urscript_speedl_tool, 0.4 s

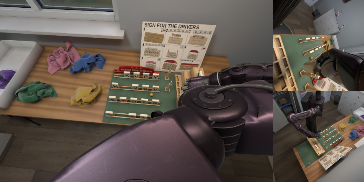R 248 472 242, -6 91 41, -97 5 -24, 8, tips 13 31 105, 19 52 104, 3 52 104, -8 34 55, -18 33 50. Base. Head -32 64. Camera 656, 0 90 44, 100 0 0

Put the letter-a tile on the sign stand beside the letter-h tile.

speedl(in_tool([0.029, -0.177, -0.009, 0.67, 0.17, 0.50]), a=5)
rq_move(255)
set_thumb([0.000, 0.000, 0.000])
set_index([0.000, 0.000, 0.000])
set_middle([0.000, 0.000, 0.000])
set_ring([0.000, 0.000, 0.000])
set_little([0.000, 0.000, 0.000])
set_base([0.000, 0.000, 0.000])
set_head([0.00, 0.00])
